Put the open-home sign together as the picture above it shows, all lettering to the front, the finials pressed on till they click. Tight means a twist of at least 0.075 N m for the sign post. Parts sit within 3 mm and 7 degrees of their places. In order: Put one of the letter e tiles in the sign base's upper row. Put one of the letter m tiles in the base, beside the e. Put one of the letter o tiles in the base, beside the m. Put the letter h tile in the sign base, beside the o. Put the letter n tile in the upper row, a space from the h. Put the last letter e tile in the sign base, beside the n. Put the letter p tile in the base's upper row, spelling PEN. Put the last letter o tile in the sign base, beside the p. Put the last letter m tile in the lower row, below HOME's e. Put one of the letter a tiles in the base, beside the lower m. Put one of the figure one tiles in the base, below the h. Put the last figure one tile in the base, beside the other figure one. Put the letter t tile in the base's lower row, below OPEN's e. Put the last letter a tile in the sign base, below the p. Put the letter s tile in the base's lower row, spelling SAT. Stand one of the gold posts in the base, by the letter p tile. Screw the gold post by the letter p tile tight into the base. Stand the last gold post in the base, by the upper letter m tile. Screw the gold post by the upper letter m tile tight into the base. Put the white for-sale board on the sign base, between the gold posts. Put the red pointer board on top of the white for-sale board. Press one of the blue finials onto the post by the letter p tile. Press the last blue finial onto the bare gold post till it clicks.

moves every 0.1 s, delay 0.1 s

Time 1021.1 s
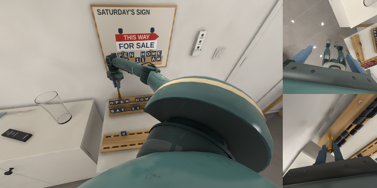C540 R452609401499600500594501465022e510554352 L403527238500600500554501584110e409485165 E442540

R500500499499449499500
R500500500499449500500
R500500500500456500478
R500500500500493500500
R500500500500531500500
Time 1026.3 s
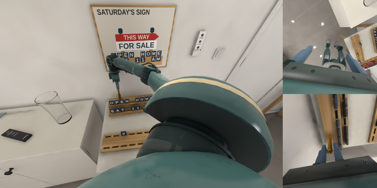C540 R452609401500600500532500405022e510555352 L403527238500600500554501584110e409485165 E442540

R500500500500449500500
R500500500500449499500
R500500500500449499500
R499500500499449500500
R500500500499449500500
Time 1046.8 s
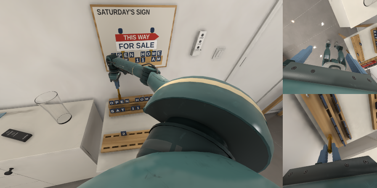C540 R452609401500600499491499400014e510556352 L403527238500600500554501584110e409485165 E442540

hold
hold
R500495500
R500484500
R503475500
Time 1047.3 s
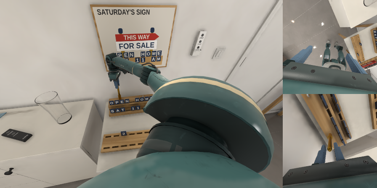C540 R452607401500600500491500400026e510555352 L403527238500600500554501584110e409485165 E442540

R507472500499499500500
R518478501499495500510
R534491502500491500500
R545501503500489500500
R550505503499488500500
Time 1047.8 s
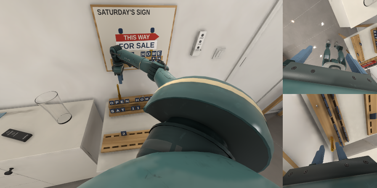C540 R461596401500600500499500400036e519551354 L403527238500600500554500584110e409485165 E442540

R551505503499487500500
R551505504500486500500
R552505504500486500500
R552505503499487500500
R552505503499487500500
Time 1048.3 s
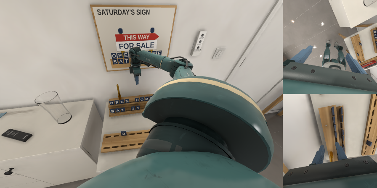C540 R492600404499600500526500403036e545548352 L403527238500600500554500584110e409485165 E442540

R551506504500487499500
R551507504500487499500
R552508503499487500500
R552508504499487500500
R551509504500487500500
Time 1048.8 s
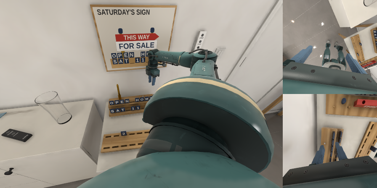C540 R518603406500600500547500412036e563538346 L403527238500600500554500584110e409485165 E442540

R551510504500486500500
R551511503500486500500
R551511503500487500500
R551511504500487499500
R551511504500487499500
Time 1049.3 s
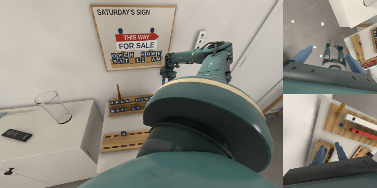C540 R549610408499600500570500428036e570529341 L403527238500600500554500584110e409485165 E442540

R550511503499486500500
R544509503500488500500
R533507503500491500500
R521504501500494499500
R508502500
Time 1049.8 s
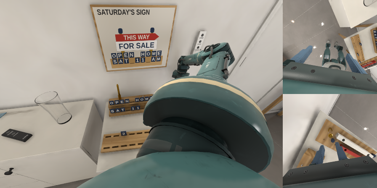C540 R571615410499600500583501444036e571530341 L403527238500600500554500584110e409485165 E442540

R502500500
hold
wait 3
R500501500
R500502500
hold
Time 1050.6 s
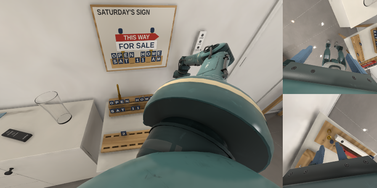C540 R573616410500600500584500446036e571530341 L403527238500600500554501584110e409485165 E442540

hold
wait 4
R504502506
R509506512
R507515511
R505522507500500500487
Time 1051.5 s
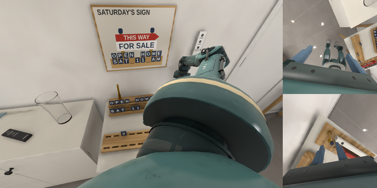C540 R575617413500600500584500446036e568534343 L403527238500600500554500584110e409485166 E442540

R503522503
R501519501
R500511500
hold
hold
